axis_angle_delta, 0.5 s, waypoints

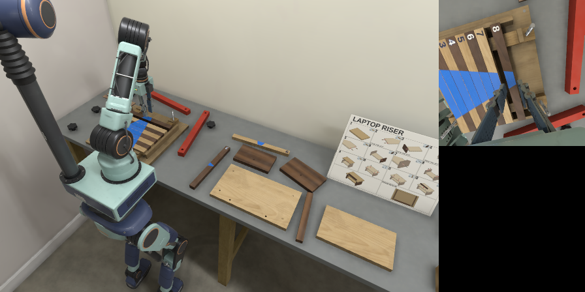R 441 226 111, 0 0 -100, 100 1 0, 30. Base. Camera -433 -669 991, 64 35 -68, 49 -87 2

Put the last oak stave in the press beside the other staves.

position: 2.9 -10.2 3.1; rotation: -0.37 0.54 0.75 0.6; gripper: 3.6
base: 0.0 0.0 0.0
